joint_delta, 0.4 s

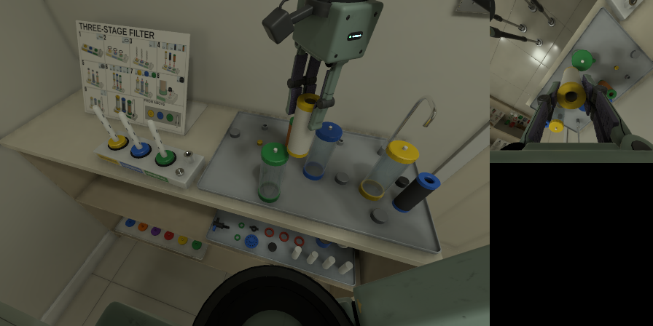R joints 68 121 -49 110 -44 111 -65, 534 15 1127, 0 0 -100, 79 62 0, 38. Torso joints 600. Base. Head 18 49. Camera 230 24 1327, 62 20 -75, 31 -95 0

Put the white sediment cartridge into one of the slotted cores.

R292535460440491494644493 B500500500 E500500
